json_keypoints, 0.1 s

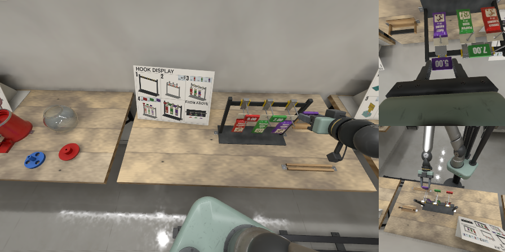R 519 -21 313, 70 36 -61, -46 89 0, 51. Base. Camera -5 185 775, 49 28 -83, 49 -87 0
{"arm": {"points": [435.2, -64.9, 386.3, 535.7, -53.0, 312.6, 502.9, 10.3, 312.5]}, "base": [0.0, 0.0, 0.000]}

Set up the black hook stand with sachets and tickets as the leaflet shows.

{"arm": {"points": [435.4, -64.8, 385.3, 533.3, -48.1, 311.6, 505.6, 5.5, 311.6]}, "base": [0.1, -0.1, 0.000]}
